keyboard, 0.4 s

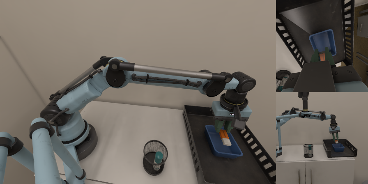R 333 377 271, 18 98 -2, 96 -18 -22, 22. Camera 1282, 0 59 81, 100 0 0

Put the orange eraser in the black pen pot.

> a12 r15 s6 i3 e13 l9 x6
